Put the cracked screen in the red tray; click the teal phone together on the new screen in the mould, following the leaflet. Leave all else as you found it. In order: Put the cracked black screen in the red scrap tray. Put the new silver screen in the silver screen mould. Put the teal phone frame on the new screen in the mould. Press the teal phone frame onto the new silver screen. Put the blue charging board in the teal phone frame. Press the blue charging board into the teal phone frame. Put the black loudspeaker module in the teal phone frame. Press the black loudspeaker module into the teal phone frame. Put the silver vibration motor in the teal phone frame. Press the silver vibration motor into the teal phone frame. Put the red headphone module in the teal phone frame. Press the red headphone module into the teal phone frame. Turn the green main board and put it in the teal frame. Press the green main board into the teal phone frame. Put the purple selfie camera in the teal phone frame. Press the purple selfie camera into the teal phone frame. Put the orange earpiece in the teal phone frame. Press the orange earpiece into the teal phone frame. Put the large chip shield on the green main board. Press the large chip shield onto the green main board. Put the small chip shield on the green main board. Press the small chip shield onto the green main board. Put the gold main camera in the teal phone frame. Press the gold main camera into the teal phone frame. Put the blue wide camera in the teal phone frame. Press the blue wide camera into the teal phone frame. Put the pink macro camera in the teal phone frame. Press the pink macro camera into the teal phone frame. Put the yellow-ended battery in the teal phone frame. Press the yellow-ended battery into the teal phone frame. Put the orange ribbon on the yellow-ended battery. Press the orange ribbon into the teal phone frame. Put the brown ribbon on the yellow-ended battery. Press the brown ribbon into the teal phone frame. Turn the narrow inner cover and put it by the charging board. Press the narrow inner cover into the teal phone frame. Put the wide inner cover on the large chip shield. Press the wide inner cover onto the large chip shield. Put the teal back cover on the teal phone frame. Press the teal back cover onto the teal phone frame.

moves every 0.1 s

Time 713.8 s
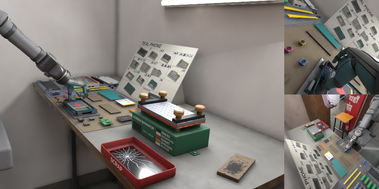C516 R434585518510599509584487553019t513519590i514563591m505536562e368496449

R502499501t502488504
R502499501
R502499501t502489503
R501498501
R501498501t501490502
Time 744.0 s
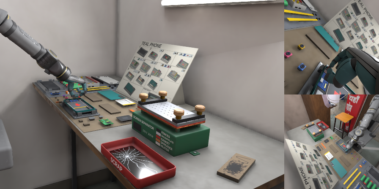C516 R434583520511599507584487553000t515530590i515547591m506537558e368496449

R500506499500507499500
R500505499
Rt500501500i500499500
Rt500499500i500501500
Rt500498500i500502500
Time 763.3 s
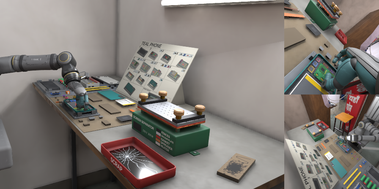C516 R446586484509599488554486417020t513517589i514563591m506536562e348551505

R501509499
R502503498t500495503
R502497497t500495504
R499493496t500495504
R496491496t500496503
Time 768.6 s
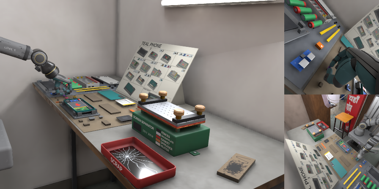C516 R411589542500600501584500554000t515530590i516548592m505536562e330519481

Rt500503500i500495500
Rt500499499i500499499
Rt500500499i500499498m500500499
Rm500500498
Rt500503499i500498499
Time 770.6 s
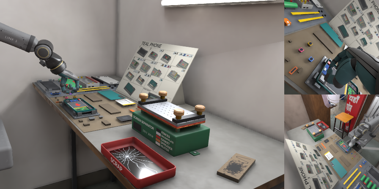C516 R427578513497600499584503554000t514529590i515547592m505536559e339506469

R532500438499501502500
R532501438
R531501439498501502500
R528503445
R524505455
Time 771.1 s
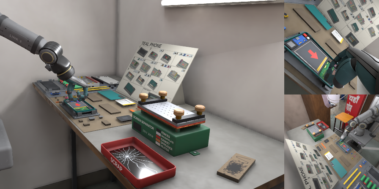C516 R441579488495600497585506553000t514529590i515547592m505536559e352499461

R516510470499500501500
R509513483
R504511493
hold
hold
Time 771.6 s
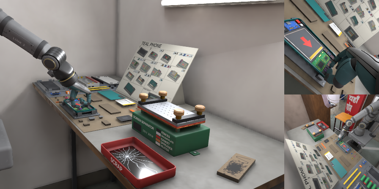C516 R444583482494600496585507553000t514529590i515547592m505536559e359497456

hold
R500502501501504500500
R500504501503507501500
R500506501503508501500
R500507500t500502500
R500505500t500501500i500499500
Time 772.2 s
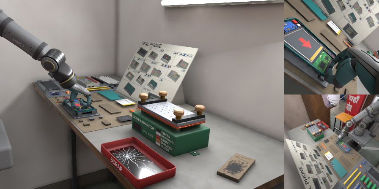C516 R444585482493600500588507547000t514529590i515547592m505536559e359497457

Rt500499500i500501500
Rt500498500i500502500
Rt500497500i500503500
Ri499505500m500500502
Rt500499500m500500503
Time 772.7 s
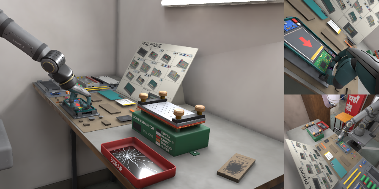C516 R444585482493600500588507546003t514527591i515550592m505536559e359497456

hold
hold
R501496500
R501492500
R501492498500497498500
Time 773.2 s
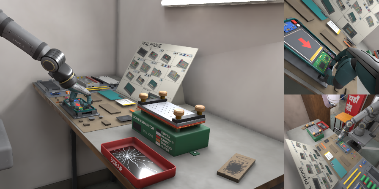C516 R444584482493600500588506546005t514527591i515553592m505536561e359497457

R501495497500495495500m500500501
R501499495501493494500
R502500496501493494500
hold
hold
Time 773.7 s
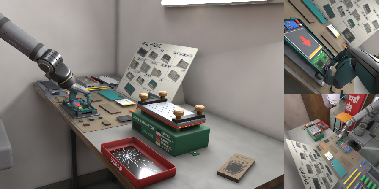C516 R445583481500600500584500554005t514527591i515553592m505536562e358497454

hold
hold
R499500501499500500500t500502500i500496500
R498500503t500505500i501494500
R498500503
R499500502i501494499
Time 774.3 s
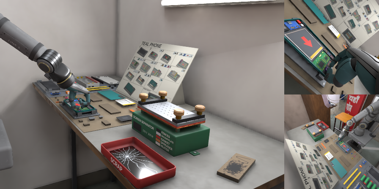C516 R444583482500600499584500554000t514531591i516547592m505536562e357497455

R500504501t500503500i500494499
R500508500i500496499
R500511500t500504500
R500511500t500504500
R500510500t501502499i501497499
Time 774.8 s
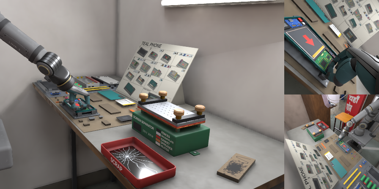C516 R444586482501600500584499554000t514534590i516543591m505536562e359496454

R501510500500500501500t502507496i502492496m500500498
R500510500t502512493i502488493m500500497
R500510500t503513492i503487492
Rm500500497
Rm500500497
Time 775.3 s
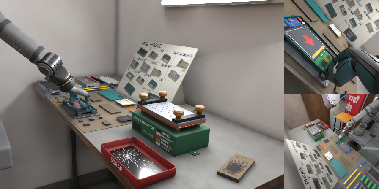C516 R444586482500600500584500554000t514534589i516542589m506536558e360496453

hold
Rm500500497
R499503499
R500497499m500500497
R501493497
R502490495m500501498
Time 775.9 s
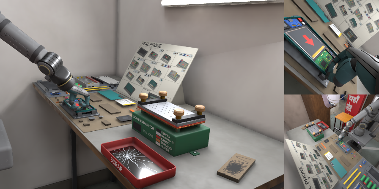C516 R444585482500600500584500554000t514534590i516542590m506536554e359497454

R503492495t503514491
Ri503487491m500501499
hold
Rt503515491
hold
Rt502514492i502489492
Rt502509495i502492495m500501498e498502505
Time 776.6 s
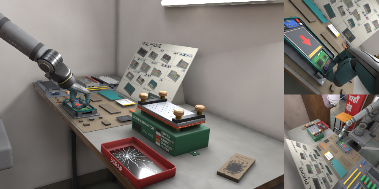C516 R445583481500600500584500554000t514534590i516541591m506538553e358497455

Rt501504498i501497498e496504514
Rt500501499i500500499m500500499e494507523
Rm500499503e494509530
R501500500m500499504e494512535
Rm500499504e494516539
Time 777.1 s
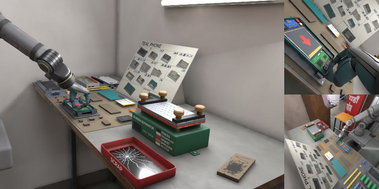C516 R445583481500600500584500554000t514533590i516543591m506537553e355500464

Rm500500503e495521542
Re496526545
Re497530546
Rm500500501e499535546
Re501539544
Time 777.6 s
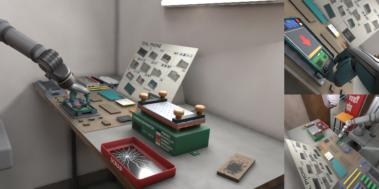C516 R445583481500600499584500554000t514533590i516543591m506537556e353511483

R500499500e502540540
R498493504t500498500i500503500m500500502e497531527
R493487509t500492501i499510501e488520514
R482488523t500489501i498514501e470516505
R472493537t500490501m499500504e455520502
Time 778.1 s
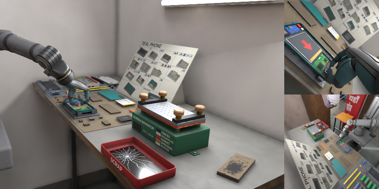C516 R442580484500600499584500554004t514527591i515551592m506537558e349523494

R463498548t500495500e445526498
R460499553e443529493
R458500554m500500501e445530489
R458500555i500499500e451529485
R458500554e457529484
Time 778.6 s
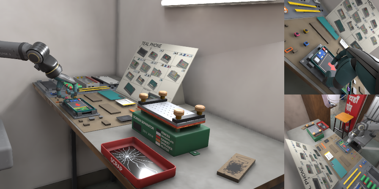C516 R425580505500600499584500554012t514522591i514557592m505537562e326535490

R460502552501499500500e465528484
R467508543
R476516532e483525493
R486520519e490527499
R494521509e495523502
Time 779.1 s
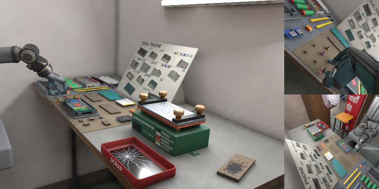C516 R411584522501600500584500554012t514522591i514557592m505537562e315547485

R499514503
R501507500
hold
hold
hold
R501503500
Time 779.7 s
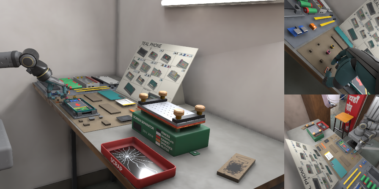C516 R410588523500600500584500555012t514522591i514557592m505537562e315550486

R501506499
R501509499500500501500
R501509499
hold
hold
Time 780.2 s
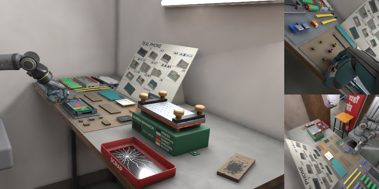C516 R410591523500600500584500555012t514522591i514557592m505537562e315551486

hold
R501500499t500503500i500497500
Rt501505500i501495500
Ri501494500
Ri501494500
Rt500498499i500499499
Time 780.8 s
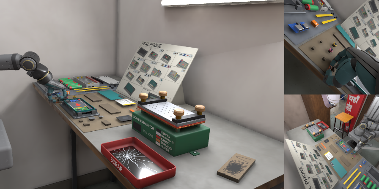C516 R410591522500600500584500555006t515525591i515552593m505537562e315551486

Rt500499499i500498498m500500499
Rm500500498
Rt500501499i500498499m500500497
hold
hold
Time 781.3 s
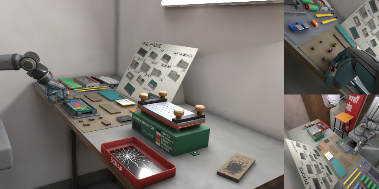C516 R410591522500600500584500555007t515524590i515551591m505537559e315551486

R501491500m500500499
R501483499
R503475498
R506473494
R515475485e512488508
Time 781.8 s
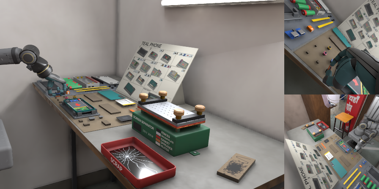C516 R411583522500600500584500555007t515524590i515551591m505537558e316548486

R525480475500501500500e519485512
R537488463e528481517
R544495456500502500500e537476519
R548499451e545474520
R550500449e551473518
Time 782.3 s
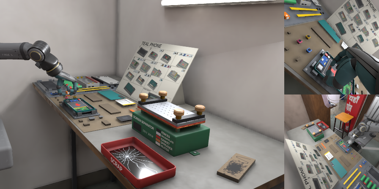C516 R428579506499600500585501553007t515524590i515551591m505537558e328539493

R550500449500501500500
R549500450499502500500
R543502455
R536505462
R524510475500501499500e533492501
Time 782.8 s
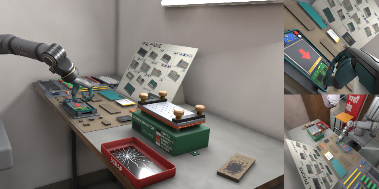C516 R447580487499600499586501552007t515524590i515551591m505537558e351529497

R514513486e520499502
R506511494
hold
hold
hold
hold
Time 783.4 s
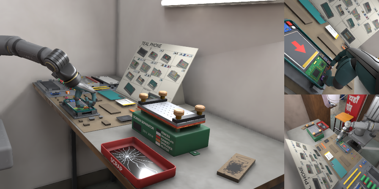C516 R449583485500600500586500551007t515524590i515551591m505537558e356528498

R500502500501503498500
R500504499502505496500
R500505499503507495500
R500505498503506495500t500501500
R500504499502505497500i500499500
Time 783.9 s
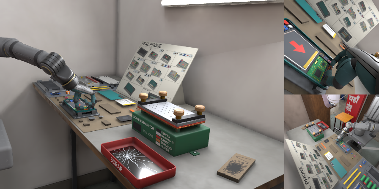C516 R449585485505600503589494545007t515525590i515551591m505537558e353530499

Rt500499500i500501500
Rt500498500i500502500
Rt500497500i500503500
Ri500504500m500500501
hold
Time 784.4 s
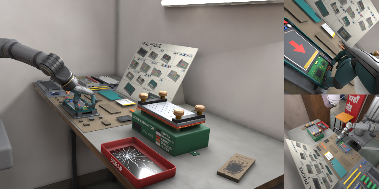C516 R449585485506600503590493543010t515523590i515554591m505537559e352530499

Ri499502500
R501499499500499500500
R501496499499497501500
R502494498499495503500t499498500
R502494497498492505500t499500500m500500501
R503496496498490505500t500501500m500500502
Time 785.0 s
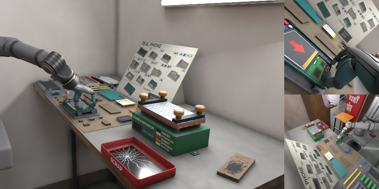C516 R449584485504600502588495547013t514521590i514556591m505537559e355529498

R502498497498492504500m500500502
Rm500500502
hold
hold
R500500501501505499500t500502500i500497500
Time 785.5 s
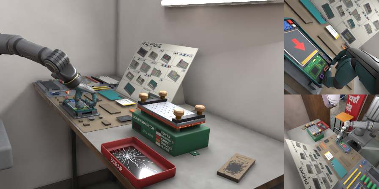C516 R449583484500600500584500554011t514523590i514556592m505537562e358527497

R499500502501511497500t500505500i500495500
R499500502501515496500i501495500
R499500502502515496500i501495500
R499500501501511498500i501495500
R500500500501506499500t500501500i500495500
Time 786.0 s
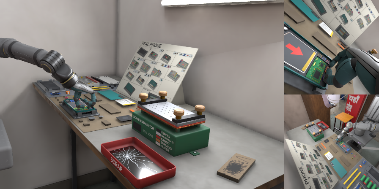C516 R449584485504600502593495537003t515528590i516549592m505537562e351531499

R500502500t500502500i500495500
R501504499t500503500i500495500
R501506500t500504500i501495499
R501506500500499500500t500504500e502504502
R501504500500494500500t500504500
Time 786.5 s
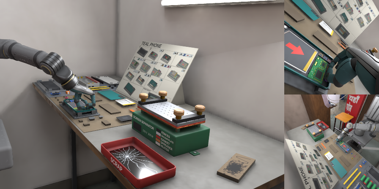C516 R449585485505600502593495537000t515532590i516543591m505537562e351531499

R500502499500489500500t500504500
R501501499500485500500t500504500
R501501500500483500500t500499500
R501501500500483500500t501505497i501494497m500500499
R501500500500484500500t502510494i502489493m500500497
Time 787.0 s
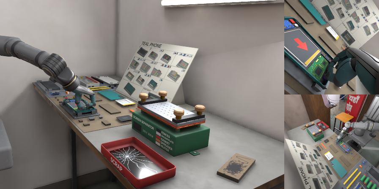C516 R449585485504600503583495556000t515534590i517542591m505537561e356528498

R501498500500489500500t503514491i503486490
R501495499m500500497
R502494497t503515491m500500497
R503494495
R504497496m500500497
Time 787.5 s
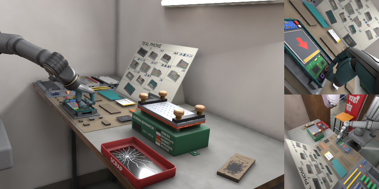C516 R450584484504600503578495562000t514534590i516541591m505537557e359525497

hold
Rm500500498
Rm500500498
Rt503513492i503489492m500500498
R500499500500501501500t502508495i502493495m500500498
R499499501500507501500t501503498i501498498m500500498
R499499502500514500500t501501499i501500499m500501499
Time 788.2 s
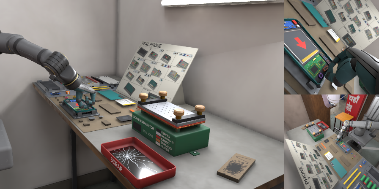C516 R450583484504600503580495560000t514534590i516542591m505537553e359525497

R498500502500520500500m500501501
R498501502500522500500t500501499m500500503e477520509
R498505501500517500500m500499503
R499507501t500501499m500499503
R501506500500498500500
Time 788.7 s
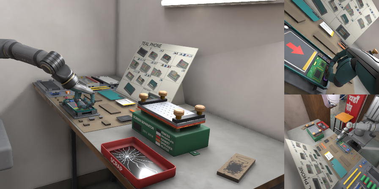C516 R449585485504600502592495538000t514533590i517543591m505537555e352532499

R501504500500490500500
R501502500500485500500m500500501
R500500500500484500500
R501500500501484500500t501506497i500494497
R501499499500485500500t502512494i502489493m500500499
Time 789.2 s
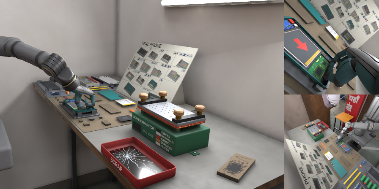C516 R449586485504600503584495555000t514533589i517542591m505537557e356528498

R501497499t502514492i502487491m500500498
R501495499500495500500
R502494497t503514491m500500498
R503494496t503515491i503487491m500501498e505500501
R503496496
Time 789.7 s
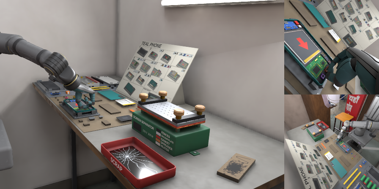C516 R449584484504600503578495562000t514534590i516542591m505537554e359525497

Rm500501499
Ri503487490m500500499
Rm500500499
Rt502510493i502491493m500500498
R501500500500501500500t502505496i501495496
R500500500500506500500t501500499i501500499m500501498
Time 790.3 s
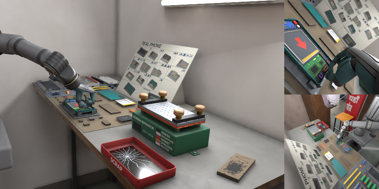C516 R450583484504600503579495561000t514534590i517542591m505538552e360526497

R500500501500513500500m500500501
R499499502500518500500m500499503
R498500503500520500500m500499504
R499504502500515500500m500499504
R499508501
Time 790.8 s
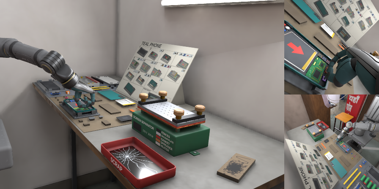C516 R449584485505600502590495543000t514533590i517543591m505537555e353530499

R500507500500496500500m500500502
R500504500500487500500
R501502500500482500500e517489495
R501502500500481500500
R501504500500486500500t501504498i500496498
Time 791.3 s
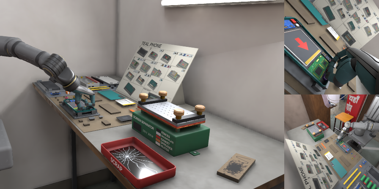C516 R449586485504600503581495558000t514534589i517543591m505537557e357528498

R501507500t502509495i501491495
R501508500t502514492i502487491m500500499
R501509499m500500498
R501509499t503515492
R501510499i503487492m500500498
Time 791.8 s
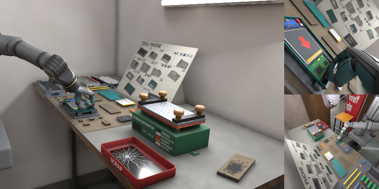C516 R449586485505600503579494561000t514534589i516542590m505537555e359527498

Rm500500498
hold
Rm500501498
R501509499m500501499
R501503499
R501497498
R503493496
